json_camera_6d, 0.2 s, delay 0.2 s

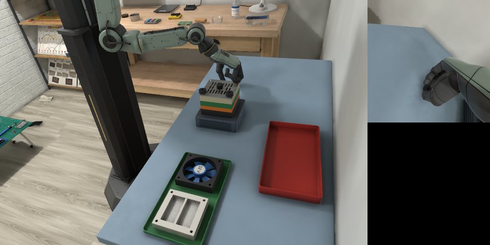R 201 -178 1210, 12 80 59, 98 -1 -19, 16, tips 20 38 148, 30 72 150, 8 74 150, -13 52 67. Camera 623, -12 -79 -60
{"arm": {"position": [0.201, -0.178, 1.210], "rotation": [0.146, -0.603, 0.785, 0.982, -0.006, -0.187], "gripper": 0.016, "thumb": [0.020, 0.038, 0.148], "index": [0.030, 0.072, 0.150], "middle": [0.008, 0.074, 0.150], "ring": [-0.013, 0.052, 0.067]}}

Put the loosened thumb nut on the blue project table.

{"arm": {"position": [0.201, -0.177, 1.211], "rotation": [0.146, -0.603, 0.785, 0.982, -0.005, -0.187], "gripper": 0.021, "thumb": [0.020, 0.036, 0.148], "index": [0.030, 0.074, 0.150], "middle": [0.008, 0.076, 0.150], "ring": [-0.013, 0.051, 0.068]}}
